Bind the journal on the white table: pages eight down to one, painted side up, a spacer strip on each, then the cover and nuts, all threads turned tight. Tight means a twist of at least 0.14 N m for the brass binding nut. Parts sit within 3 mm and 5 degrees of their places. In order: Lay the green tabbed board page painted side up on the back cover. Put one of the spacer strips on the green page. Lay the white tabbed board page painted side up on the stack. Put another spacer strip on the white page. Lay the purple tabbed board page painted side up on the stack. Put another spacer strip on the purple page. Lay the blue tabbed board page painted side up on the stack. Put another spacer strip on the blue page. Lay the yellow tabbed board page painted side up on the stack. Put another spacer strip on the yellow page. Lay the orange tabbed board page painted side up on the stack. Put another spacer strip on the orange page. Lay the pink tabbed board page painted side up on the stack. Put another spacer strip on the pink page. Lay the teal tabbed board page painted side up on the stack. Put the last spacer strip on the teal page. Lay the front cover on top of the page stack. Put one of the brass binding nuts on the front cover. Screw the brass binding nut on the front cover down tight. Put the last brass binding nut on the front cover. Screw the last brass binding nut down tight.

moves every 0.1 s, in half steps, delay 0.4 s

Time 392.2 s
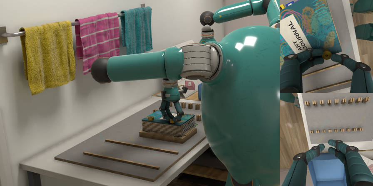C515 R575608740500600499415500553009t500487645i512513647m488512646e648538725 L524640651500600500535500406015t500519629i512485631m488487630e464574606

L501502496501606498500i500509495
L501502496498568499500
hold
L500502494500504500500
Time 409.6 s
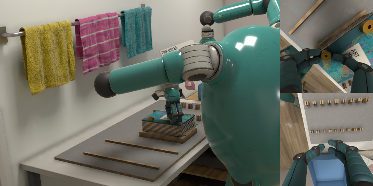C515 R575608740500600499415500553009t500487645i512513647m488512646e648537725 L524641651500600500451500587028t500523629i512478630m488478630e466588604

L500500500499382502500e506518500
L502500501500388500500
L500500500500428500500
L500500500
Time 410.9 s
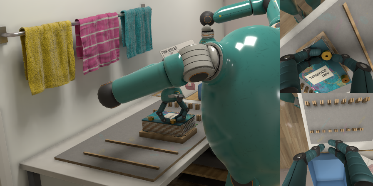C515 R575608740500600499415500553009t500487645i512513647m488512646e648537725 L524641651500600500407500464022t500520629i512481630m488481630e468596602

L500500500500590500500t500498499i500502499m500502499
L498500499500610500500t500491496i500506496m500506496
L497502497498614499500t500485493i500510494m500510494
L498500499498614499500t500485492i500512493m500512493
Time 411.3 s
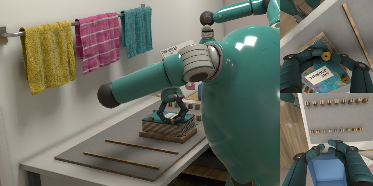C515 R575608740500600499415500553009t500487645i512513647m488512646e648537725 L524641651500600500406500466016t500518629i512485631m488485631e468596602

L499500498501614498500t500485492i500513493m500514493
L499502498501614498500
L499502498500614500500i500514492m500514492e493474504
L498502499498614499500
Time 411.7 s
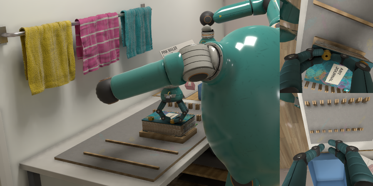C515 R575608740500600499415500553009t500487645i512513647m488512646e648537725 L524641651500600500412500548016t500518629i512486631m488485631e467591604

L498502499498614499500
L499502498499614498500
L499502498501614498500
L499502498501614498500
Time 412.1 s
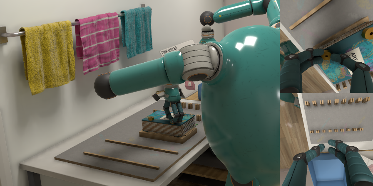C515 R575608740500600499415500553009t500487645i512513647m488512646e648537725 L524641651500600500468499595015t500518629i512486631m488485631e466587604

L499502498500614500500
L499502498498614499500
L499502498498614499500e499478504
L499502498500616500500
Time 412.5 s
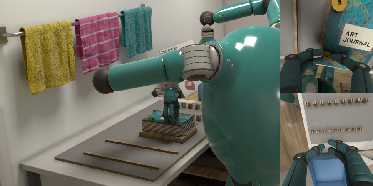C515 R575608740500600499415500553009t500487645i512513647m488512646e648538725 L524641651500600500549500587015t500518629i512486631m488485631e465583604

L499502498501610498500
L498502501501584498500
L499502504500556500500t500485491i500516491m500509494
L501502504500542500500
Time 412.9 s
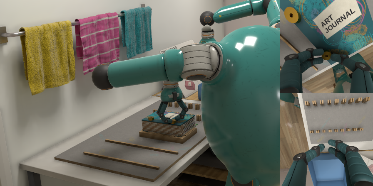C515 R575608740500600499415500553009t500487645i512513647m488512646e648537725 L524641651500600500598500521015t500518629i512486631m488486631e465579605

L501502504500540500500i500518490m500506496
L501500504500540500500
L501500504500538500500
L501500502500528500500
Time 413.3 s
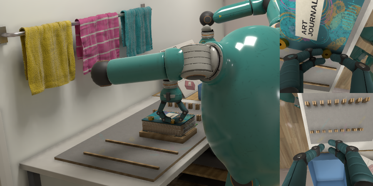C515 R575608740500600499415500553009t500487645i512513647m488512646e647537725 L523641650500600500592500460013t500518629i512483632m488491630e464577605

L501500502500518500500i500519489m500502498
L501500502500512500500t500484491i500521488m500502500
L501500502500512500500
L501500502500512500500
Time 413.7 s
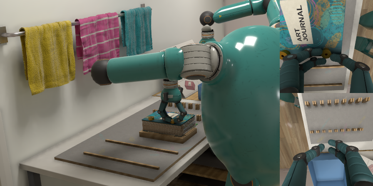C515 R575608740500600499415500553009t500487645i512513647m488512646e648537725 L523641650500600500577500436012t500517629i512483632m488493629e464576605

L501502502501514498500i500522487m500500501
L501502502501522498500
L501502502500530500500
L501502502500534500500t500485490i500523486m500498502
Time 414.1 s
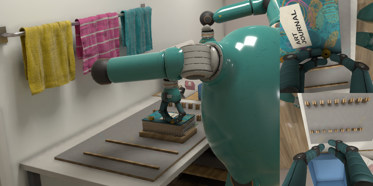C515 R575608740500600500415500553009t500487645i512513647m488512646e648537725 L523641650499600500569500427010t500516629i512482632m488496627e464575605

L502502501500534500500
L502502501500528500500
L500500500500500500500
Li500523486m500496503
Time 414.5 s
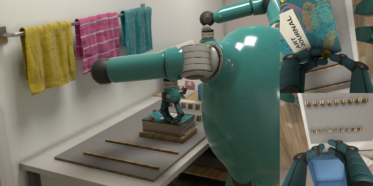C515 R575608740500600499415500553009t500487645i512513647m488512646e648537725 L523641651500600500557500418009t500515629i512482632m488496627e464575605

hold
hold
hold
L500502500500502500500i500524485m500497503
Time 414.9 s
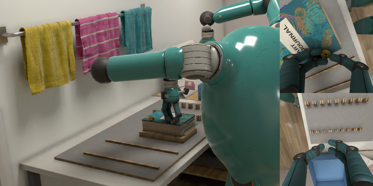C515 R575608740500600499415500553009t500487645i512513647m488512646e648537725 L523641651500600500544501410009t500515629i512482632m488497628e464574606

L500502500500508500500
L500502500500514500500
L499502502500518500500
L499502502500518500500t500485489i500523485m500496504
L500500500500494500500
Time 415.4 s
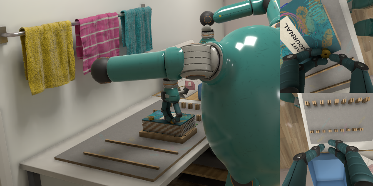C515 R575608740500600499415500553009t500487645i512513647m488512646e648537725 L523641651499600500545501411009t500515629i512482632m488496628e464575605

hold
Li500525483m500495503
hold
hold
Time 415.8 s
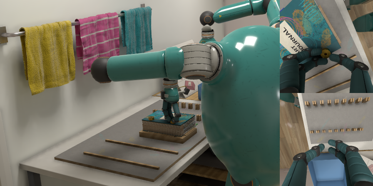C515 R575608740500600499415500553009t500487645i512513647m488512646e648537725 L523641651499600500540501408009t500515629i512482633m488496629e464574606

Lt500492495i500514493m500498502
Lt500500501i500501500m500501500
Lt500502500i500499500m500499500
Lt500503500i500497500m500497500
Lt500504499i500496499m500495500
Lt500508500i500492499m500488501
Lt500509501i500490499m500479502
Lt500507501i500495499m500479501
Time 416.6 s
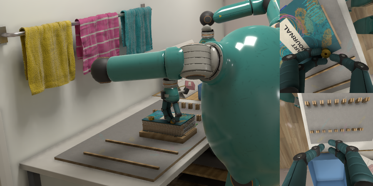C515 R575608740500600499415500553009t500487645i512513647m488512646e648537725 L523640651499600500542501409011t500516630i512481633m488496629e464574606

Li500500499m500488501
Lt500501500i500503499m500497501
Lt500500499
hold
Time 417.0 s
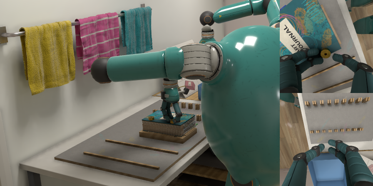C515 R575608740500600499415500553009t500487645i512513647m488512646e648537725 L523641651499600500542501409030t500524630i512473632m488482630e464574606

L498494499m500501500
L497484497
L486464490
L468444481
L452430470
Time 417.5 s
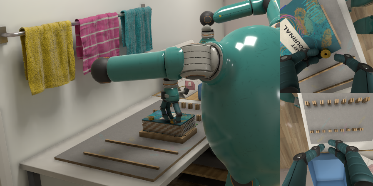C515 R575608740500600499415500553009t500487645i512513647m488512646e648537725 L523641651499600500542501409034t500526629i512475631m488475631e464574606

L446426464
L447432466
L456442473
L468456481
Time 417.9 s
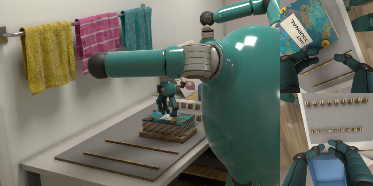C515 R575608740500600499415500553009t500487645i512513647m488512646e648537725 L518631648499600501542501409034t500526629i512475631m488475631e462569601

L479472488500498500500
L488484492
hold
hold
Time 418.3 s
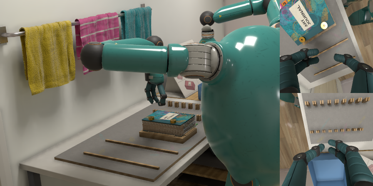C515 R575608740500600499415500553009t500487645i512513647m488512646e648537725 L508617641499600501541501409034t500526629i512475631m488475631e460558585

hold
hold
hold
hold
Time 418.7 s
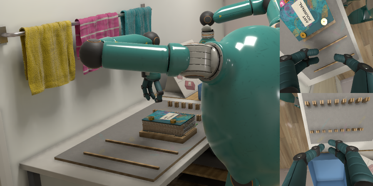C515 R575608740500600499415500553009t500487645i512513647m488512646e648537725 L506614639499600501542501409034t500526629i512475631m488475631e460555580

hold
hold
hold
hold
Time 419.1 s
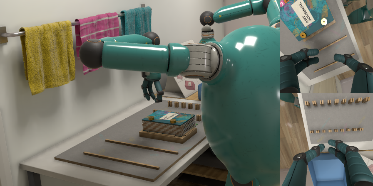C515 R575608740500600499415500553009t500487645i512513647m488512646e648537725 L506614639499600501542501409034t500526629i512475631m488475631e460555580

hold
hold
hold
hold
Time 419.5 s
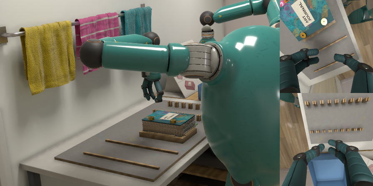C515 R575608740500600499415500553009t500487645i512513647m488512646e648537725 L506614639499600501542501409034t500526629i512475631m488475631e460555580

done
